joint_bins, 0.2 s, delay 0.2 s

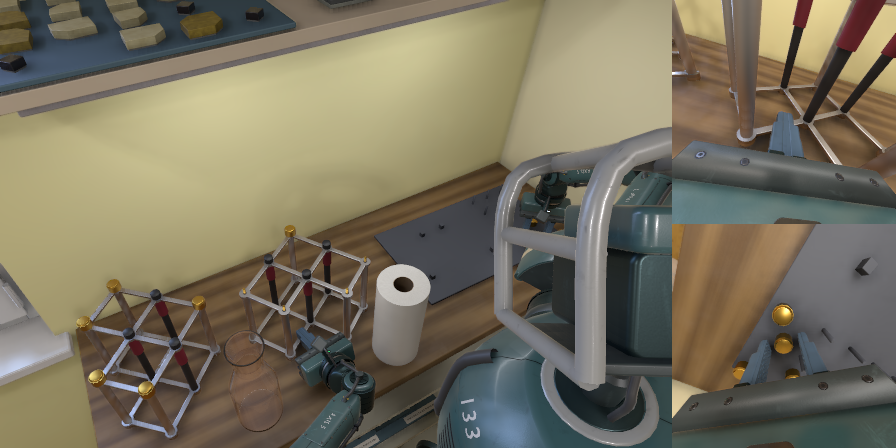R joints 65 107 -109 73 -66 52 -149, 144 -709 27, 0 0 -100, 96 28 0, 39. L joints 54 1 -107 79 -26 -62 -75, 494 -144 26, 88 -39 -29, -40 -91 1, 0. Torso joints 326. Base. Camera 123 308 906, 38 -62 -69, -85 -52 -1

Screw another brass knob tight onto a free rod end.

128 128 128 127 129 128 127 40 128 128 128 128 128 128 128 0 128 128 128 128
